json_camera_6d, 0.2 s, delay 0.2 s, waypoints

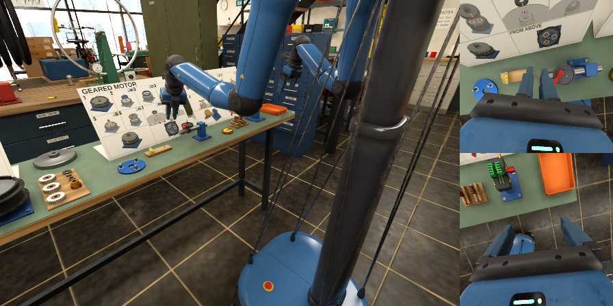R 293 -340 1175, -13 66 74, 75 -42 51, 94. L -248 -158 950, -27 66 70, 90 -9 43, 17. Base. Camera 439, -1 -89 -46
{"right": {"position": [0.293, -0.340, 1.175], "rotation": [-0.653, -0.616, 0.441, 0.746, -0.423, 0.514], "gripper": 0.094}, "left": {"position": [-0.248, -0.158, 0.950], "rotation": [-0.346, -0.743, 0.573, 0.899, -0.089, 0.428], "gripper": 0.017}, "base": [0.000, 0.000, 0.000]}

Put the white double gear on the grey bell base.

{"right": {"position": [0.294, -0.340, 1.175], "rotation": [-0.649, -0.618, 0.444, 0.750, -0.423, 0.509], "gripper": 0.094}, "left": {"position": [-0.207, -0.178, 0.996], "rotation": [-0.375, -0.751, 0.543, 0.912, -0.193, 0.363], "gripper": 0.000}, "base": [0.000, 0.000, 0.000]}
